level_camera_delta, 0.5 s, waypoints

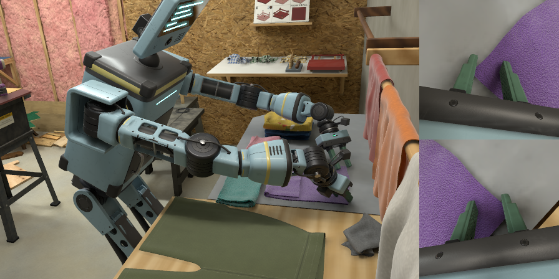R 367 653 1086, 53 75 38, 60 -1 -80, 36. L 431 653 1291, 22 75 -62, -95 0 -32, 34. Base. Camera 1512, -3 38 93, 100 7 0

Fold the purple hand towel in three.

R500505501500500501492 L499505500501500501495 B500500500
